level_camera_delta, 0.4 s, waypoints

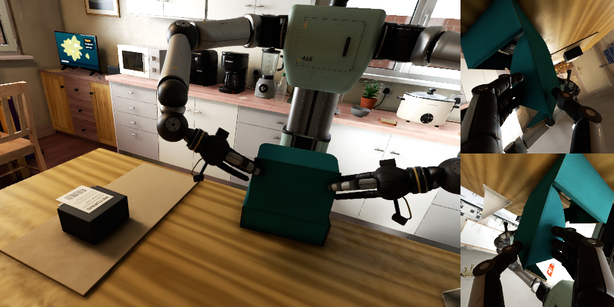R 86 309 558, 90 44 -1, -21 46 86, 47, tips 0 -34 145, 23 32 146, 0 31 146, -23 31 146. L 304 311 510, -81 45 37, -56 -44 -70, 47, tips 0 34 145, 23 -32 147, 0 -31 147, -23 -32 146. Base. Camera 1313, 4 43 90, 100 -9 0

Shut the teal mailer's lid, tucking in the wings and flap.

R509516527468498507499t500501500i500500500m500499500r500500500 L500515528468503508501t500500500i500500500m500500500r500500501 B500500500
